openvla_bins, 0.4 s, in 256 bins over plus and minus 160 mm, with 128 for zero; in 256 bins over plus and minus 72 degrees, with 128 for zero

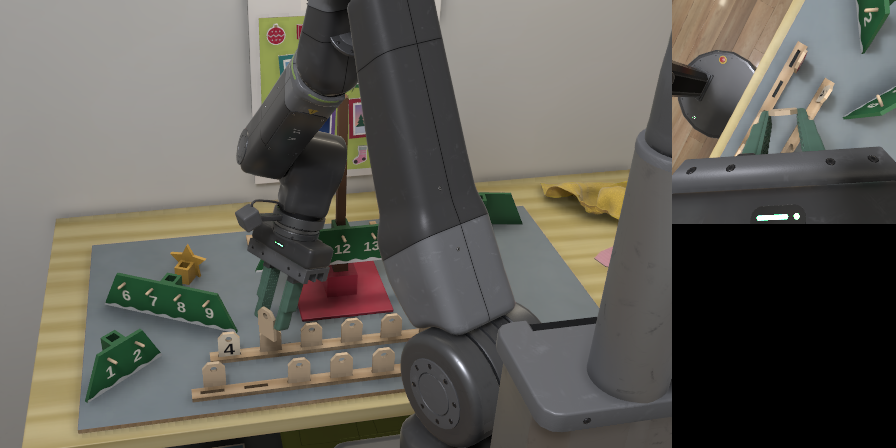R -86 124 1176, -26 93 27, -72 -37 59, 30. Base. Camera 838, 1 -85 -53

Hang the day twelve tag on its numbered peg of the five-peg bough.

155 105 148 128 184 162 0 128 128 128
